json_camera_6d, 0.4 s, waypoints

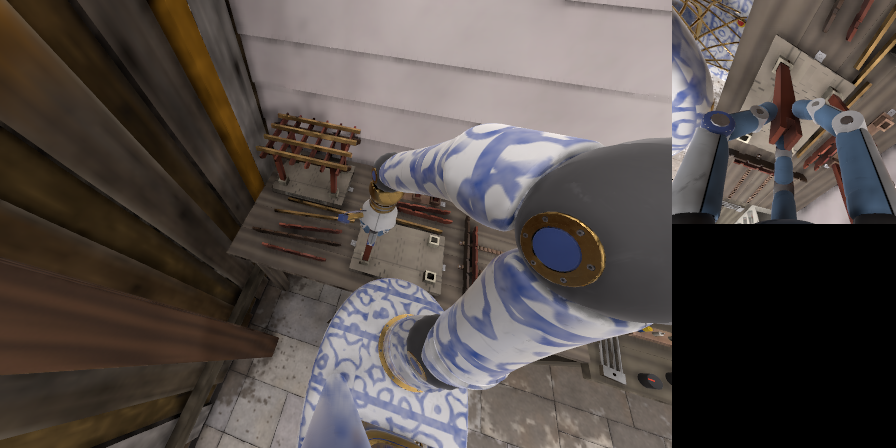R 104 27 651, 0 49 87, 29 -83 47, 19, tips 0 -16 147, 16 9 148, -16 9 147. Base. Camera 824, 0 -49 -87
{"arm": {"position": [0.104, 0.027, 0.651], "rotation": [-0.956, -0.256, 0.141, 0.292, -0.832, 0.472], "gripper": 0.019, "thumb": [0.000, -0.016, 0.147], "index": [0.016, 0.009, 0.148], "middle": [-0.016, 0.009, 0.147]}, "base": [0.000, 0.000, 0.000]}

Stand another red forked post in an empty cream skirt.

{"arm": {"position": [0.104, 0.039, 0.671], "rotation": [-0.956, -0.257, 0.140, 0.293, -0.832, 0.471], "gripper": 0.004, "thumb": [0.000, -0.010, 0.144], "index": [0.006, 0.004, 0.143], "middle": [-0.006, 0.005, 0.142]}, "base": [0.000, 0.000, 0.000]}
